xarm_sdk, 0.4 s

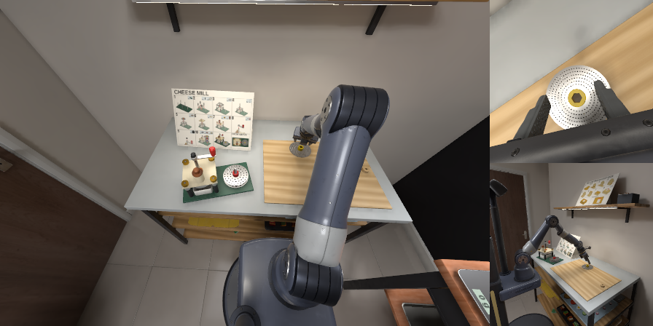R 654 -134 69, 46 -17 -87, -34 -94 0, 65. Base. Camera 17 155 680, 62 2 -79, 3 -100 0
arm.set_servo_cartesian([654.5, -133.7, 68.9, 179.8, -29.7, -19.6])
arm.set_gripper_position(501)
base.move(0.0, 0.0, 0.0)

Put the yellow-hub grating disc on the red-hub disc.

arm.set_servo_cartesian([652.8, -133.5, 65.8, 179.8, -29.9, -19.3])
base.move(0.0, 0.1, 0.0)
